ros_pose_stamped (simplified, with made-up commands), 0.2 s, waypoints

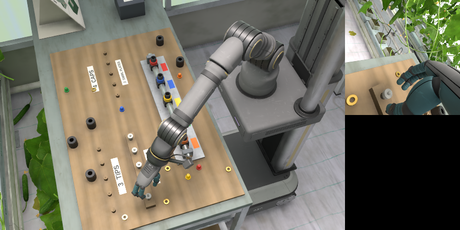R 551 302 76, -1 0 -100, 91 41 -1, 36, tips 12 15 105, 20 64 105, 5 64 105. Base. Camera 626 767 1135, -17 -54 -82, -95 30 0
pose: {position: {x: 0.5511, y: 0.3020, z: 0.0759}, orientation: {x: -0.541, y: -0.841, z: 0.002, w: 0.002}}
gripper: {position: 0.0361}
thumb: {thumb_x: 0.0125, thumb_y: 0.0150, thumb_z: 0.1047}
index: {index_x: 0.0198, index_y: 0.0638, index_z: 0.1051}
middle: {middle_x: 0.0052, middle_y: 0.0636, middle_z: 0.1054}
base: {forward: 0.0000, left: 0.0000, turn_left: 0.000}

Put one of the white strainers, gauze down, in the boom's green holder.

pose: {position: {x: 0.5560, y: 0.3101, z: 0.0678}, orientation: {x: -0.536, y: -0.844, z: 0.002, w: -0.002}}
gripper: {position: 0.0358}
thumb: {thumb_x: 0.0127, thumb_y: 0.0154, thumb_z: 0.1049}
middle: {middle_x: 0.0052, middle_y: 0.0634, middle_z: 0.1059}
base: {forward: 0.0000, left: 0.0002, turn_left: 0.000}
